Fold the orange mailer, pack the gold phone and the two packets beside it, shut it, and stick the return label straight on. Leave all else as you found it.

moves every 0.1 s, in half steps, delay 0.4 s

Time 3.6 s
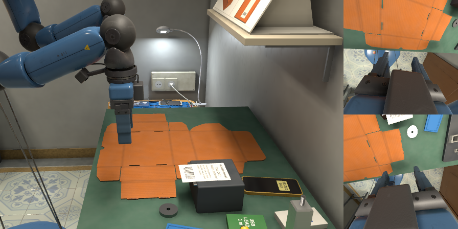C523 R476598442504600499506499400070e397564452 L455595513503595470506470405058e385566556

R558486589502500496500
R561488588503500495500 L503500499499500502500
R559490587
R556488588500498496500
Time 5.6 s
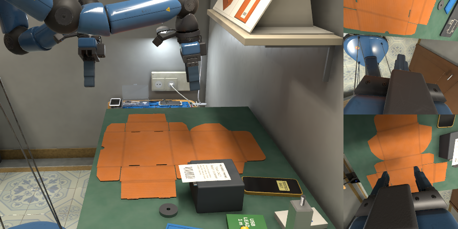C523 R517590505514599501507500400070e433536480 L440591503503588453506453412000e371569560

R502546501e498542499 L500546500e500542500
R502554501e498544499 L500554500e497544503
R500548500e498544499 L500548500e497542501
R498542499e498544499 L500542500e500542500
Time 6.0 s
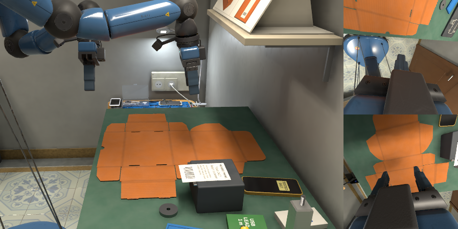C523 R517594505514599501507500400070e433539480 L440595503503588453506453412000e371572560

R498540499e498544499 L500540500e500542500
R498540499e498544499 L500540500e500542500
R500542500e498542499 L500542500e500542500
R500542500e500542500 L500540500e500542500
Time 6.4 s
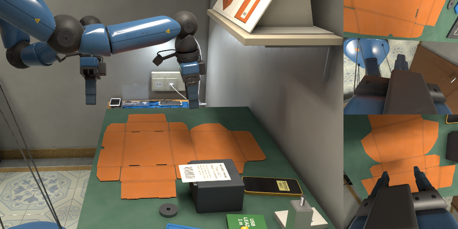C523 R517605505514599501507500400070e433548480 L440606503503588453506453412000e370582560

R500540500e500542500 L500540500e500542500
R500540500e498542499 L500542500e500542500
R500540500e498542499 L498540499e500542500
R500538500e498542499 L498538499e500542500
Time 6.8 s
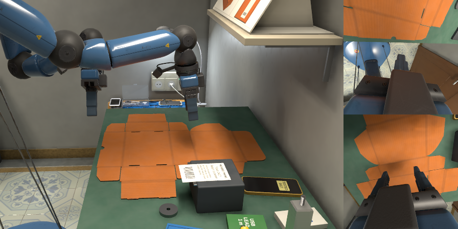C523 R517615505514599501507500400070e433558480 L440616503503588453506453412000e370591560

R500532500e500542500 L500532500e503540499
R500520500e500534500 L500520500e505532498
R500508500 L500508500
hold
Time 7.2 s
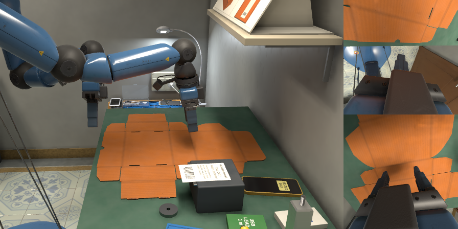C523 R517624505514599501507500400070e433567480 L440625503503588453506453412000e370600560

hold
hold
hold
R501520503 L502518501
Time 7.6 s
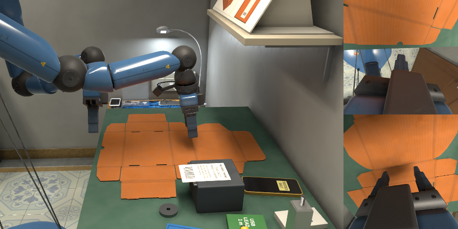C523 R517628505514599501507500400070e433574480 L440628503503588453506453412000e371607560

R501540503 L504534502
R499548502501498503500 L503540503
R501546503 L503538503
R502540501 L502522501
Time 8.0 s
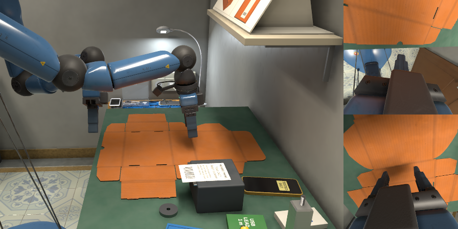C523 R517628505514599501507500400070e433573480 L440629503503588453506453412000e371607560

R500532500
R500518500
R498518499
L504502500
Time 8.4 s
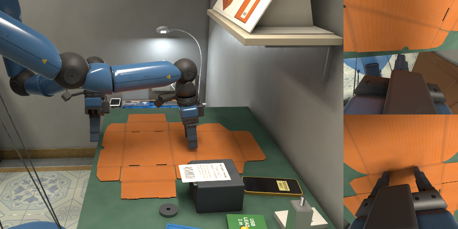C523 R517639506512599501507500400070e434572480 L441637503503588453506453412000e369607561

hold
hold
hold
L504502500
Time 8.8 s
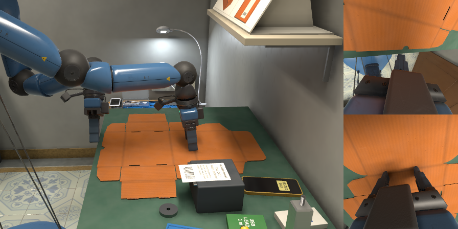C523 R517640506513599501507500400070e435570480 L441637503503588453506453412000e369607561

L506502501
hold
hold
hold
L504508500
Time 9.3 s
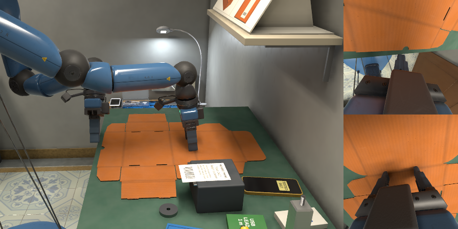C523 R517640506513599501507500400070e435571481 L441637503503588453506453412000e369607561

L506516501
L508514502
L511508501
L513504500
L517504501500502500500
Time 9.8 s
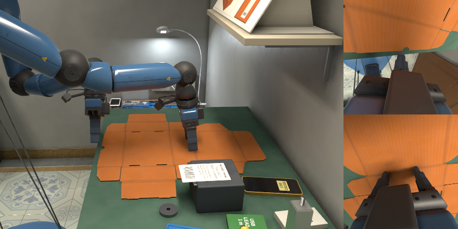C523 R517640506513599501507500400070e435571481 L441638503503588453506453412000e369607561

L513500501500516491500
L508498506500534480500
L507494508502556468500
L506494511503572460500
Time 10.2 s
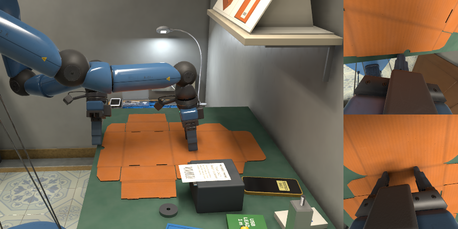C523 R517640506513599501507500400070e435571480 L442639503503588453506453412000e370607561

L508496512504586453500
L509496513504594449500
L513496515503596446500
L516500514503596446500
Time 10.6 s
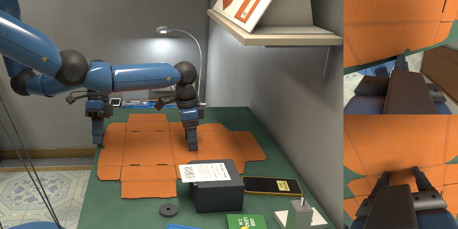C523 R518639506513599501507500400070e435571481 L443639504502588453477455414000e370607561

L516502512504590449500
L517498510505574452500
L515484505505532445500
L515466500502492437500
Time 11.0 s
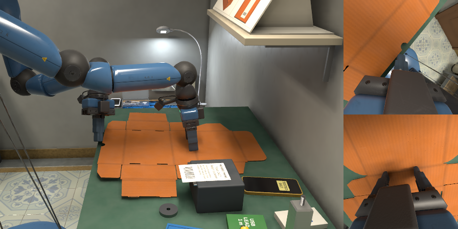C523 R518639506514599501507500400070e435571480 L443638507502588453415476452000e370607561

L518452499501484436500
L522444501502494444500
L530432501503500460500
L541422501502500477500
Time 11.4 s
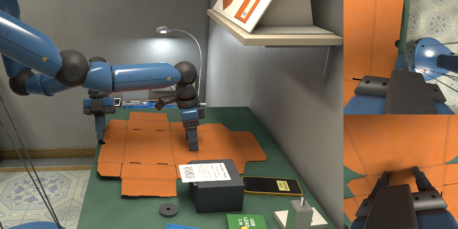C523 R518639506514599501507500400070e435571481 L445637509512588453401513500000e366608563

L555418501
L563422502499498502500
L567430502499500513500
L570438501500500520500
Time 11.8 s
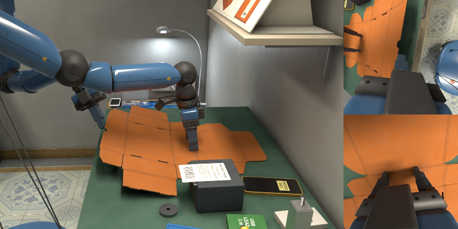C523 R518639506514599501507500400070e435571480 L449625509548576456414552495000e353608568

L572446502499500522500
L566456504498500519500
L540474503499500513500
L514492502
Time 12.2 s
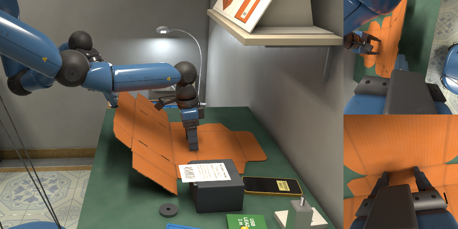C523 R518639506514599501507500400070e435571480 L461607510549575456415552494000e370607561

hold
hold
L476524500502500492500
L445550499501502483500
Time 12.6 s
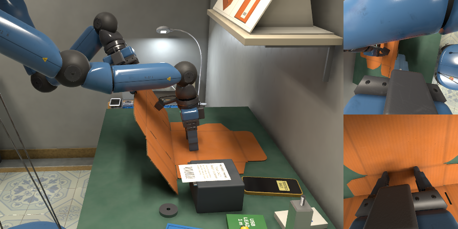C523 R518639506513599501507500400070e435571481 L473598510539580455409541494000e391601555

L428570498501502478500
R492514498 L428584498502500477500
R489486495501500498500 L435596498501500483500
R483456490502502492500 L442604497500500491500
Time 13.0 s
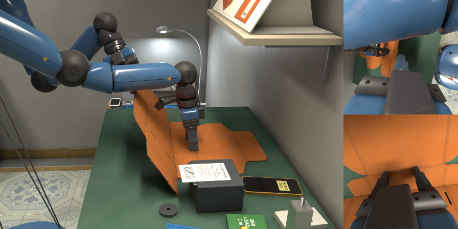C523 R518639506513599501507500400070e435571481 L471600510541580455410543494000e388603556

R476438485502502486500 L453608496
R462446478500502485500 L466600497
R447466471500500487500 L482562501
R438488467501500489500
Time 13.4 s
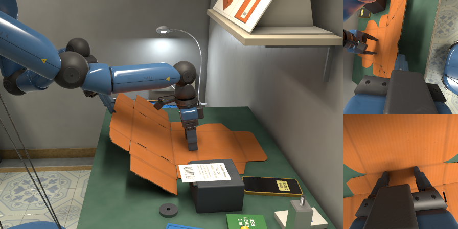C523 R517639506514599501507500400070e433574480 L455617510552573456417556495000e359608565

R437504464501500489500 L500502500
R443516467501500489500
R461540471500500491500
R482560476499500493500
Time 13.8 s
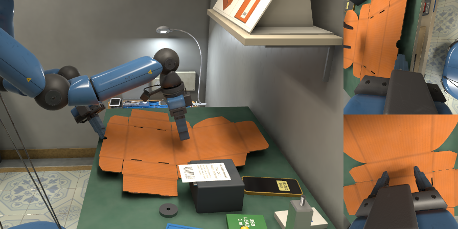C523 R509627501525597502506500400070e420587476 L448637509553572456418557495000e347607571

R495558487500500496500
R500544496
R498526499
R498524499
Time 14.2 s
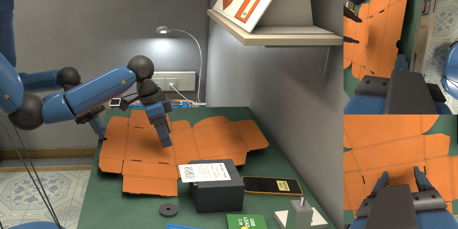C523 R497632494533594502506500400070e405598470 L448637509553572456418557495000e347607571

hold
hold
hold
L510498502
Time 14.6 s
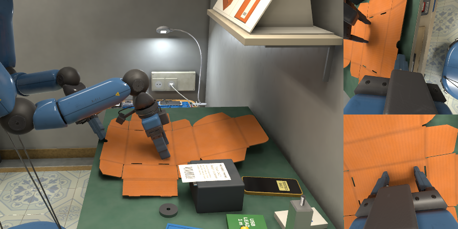C523 R497638492536593502506500400070e401600468 L447637509553572456418557495000e347607571

L516496503499502497500
L528482502501502489500
L539470501501500483500
L546468495500498487500
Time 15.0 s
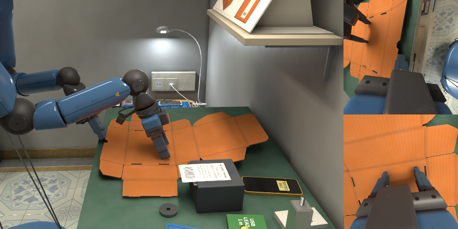C523 R497638492536593502506500400070e401600468 L448637509553573456418557495000e347607571

L548476491
L549482494
L547488498
L548498500
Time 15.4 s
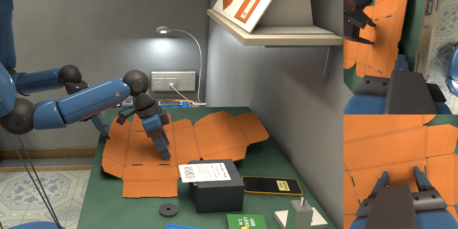C523 R497639492537593502506500400070e401600468 L451633510557569455422562497000e348607571

L548508500
L546516501501500512500
L541520501500500524500
L534524503499500530500
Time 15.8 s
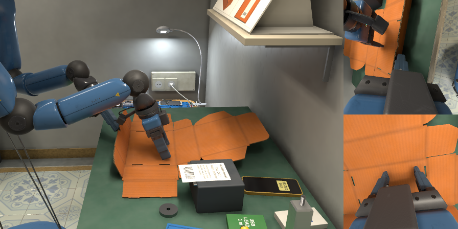C523 R497639492537593502506500400070e401600468 L460629509559568456423564496000e355608567

L525524503498500532500
L519522502499500530500
L513518501501500522500
L499508502503498495500
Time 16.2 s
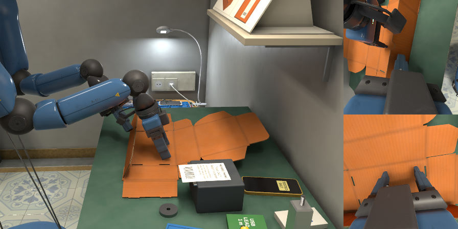C523 R497639492537593502506500400070e401600468 L469630509553572455418558496000e366608562

L485496500503498469500
L468488498502500461500
L456486500503500466500
L452494500503500479500
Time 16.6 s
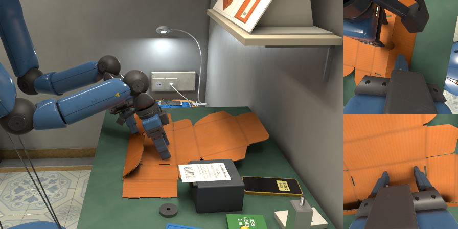C523 R497639492537593502506500400070e401600468 L473632509538580454409540496000e377606559

L449496501
L448474518
L451454535
L470464526
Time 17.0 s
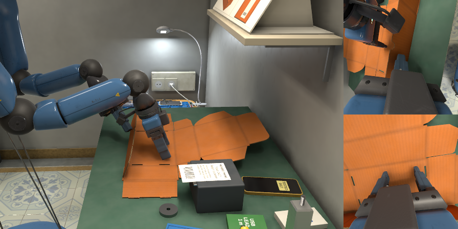C523 R497639492536593502506500400070e401600468 L466629509557569456422562496000e361608564

hold
hold
L503502499
L500500500501500503534
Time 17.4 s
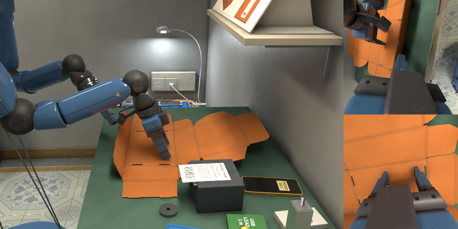C523 R497639492536593502506500400070e401600468 L455623513559568456424564496000e350607569

L501498507513494510500
L503494512524486520500
L504490515530482525500
L503490517532482526500
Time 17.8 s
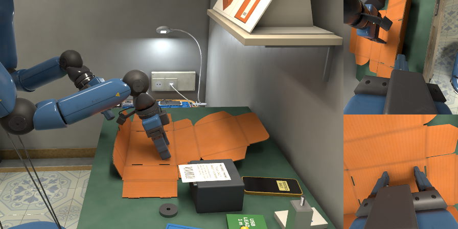C523 R497639492536593502506500400070e401600468 L453622514559568456423564496000e349607569

L502490519532482526500
L507492519530482525500
L523504513524486520500
L536516508516490514500
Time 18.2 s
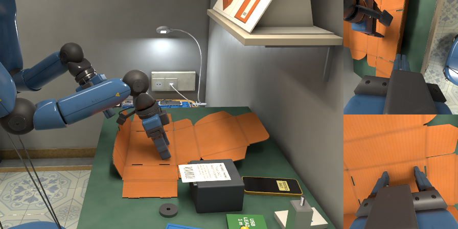C523 R497639492536593502506500400070e401600468 L453620517553580472416555499010e358608565

L534532507
L525544503
L522548501
L520544500
